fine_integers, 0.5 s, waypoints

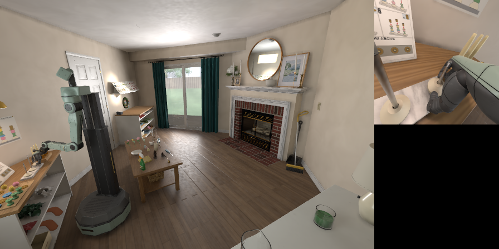R 148 -570 39, 30 -11 -95, -26 -96 3, 28, tips 22 24 130, 22 88 131, 8 54 77, -13 52 68. Base. Camera 1353 1292 853, -94 -16 -29, -15 99 -4
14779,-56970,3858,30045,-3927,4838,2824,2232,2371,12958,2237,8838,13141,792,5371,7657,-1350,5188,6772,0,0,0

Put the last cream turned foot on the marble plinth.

14755,-56959,2616,30034,-3933,4832,2898,2231,2273,12959,2229,8894,13288,793,5372,7708,-1347,5192,6765,2,1,0
